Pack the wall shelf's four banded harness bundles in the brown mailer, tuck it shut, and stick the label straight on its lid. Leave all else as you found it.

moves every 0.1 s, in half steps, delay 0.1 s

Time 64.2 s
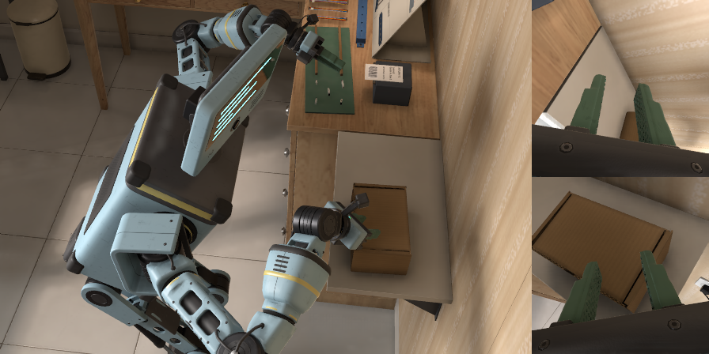C547 R565813501565561546558500418040e495808414 L561809643586537465512418444030e451821689

L518558602455464496500e448520484
L530564598457466497500e469516490
Re504508501 L543568591459468498500e494508498
L564562570465474497500e531498510
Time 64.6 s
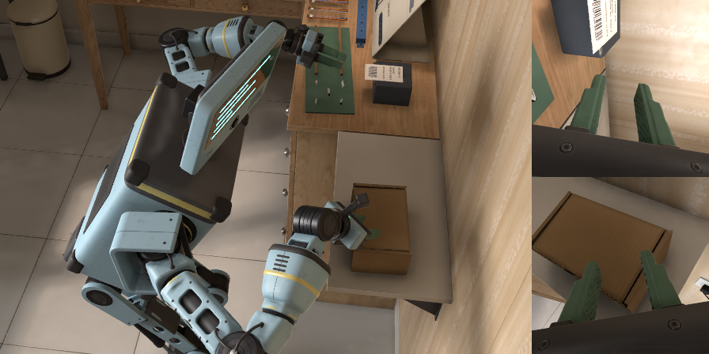C547 R565813501565561545558500418040e495807413 L566822665595525479520404479030e439826686

L578554545475482499500e562496515
L556532522485490500500e549498511
L522508505496496499500
L503498499
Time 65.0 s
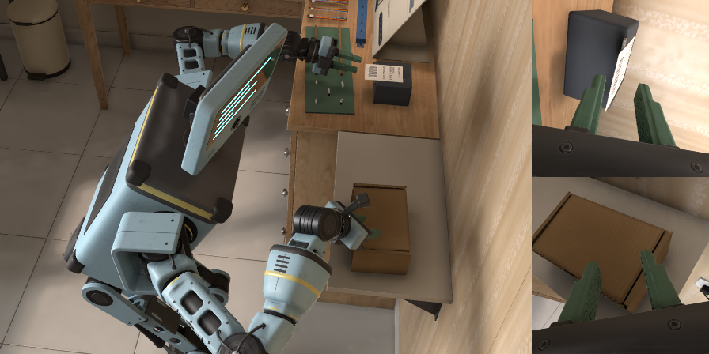C547 R566813501565561545558500418040e496808414 L579832674597521486521402498030e448825688

hold
hold
L502500501
R502502501
